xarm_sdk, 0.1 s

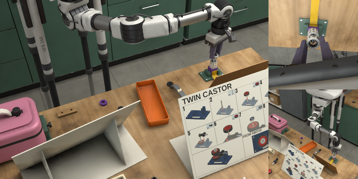R 666 453 120, -1 0 -100, 19 -98 0, 29. Base. Camera 1541 -425 1055, -64 34 -69, 50 86 -3
arm.set_servo_cartesian([665.6, 453.3, 120.2, 179.9, 0.4, 10.7])
arm.set_gripper_position(227)
base.move(0.0, 0.0, 0.0)

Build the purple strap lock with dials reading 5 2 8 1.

arm.set_servo_cartesian([665.6, 453.3, 99.2, 180.0, 0.3, 10.7])
arm.set_gripper_position(0)
base.move(-0.1, -0.1, 0.0)
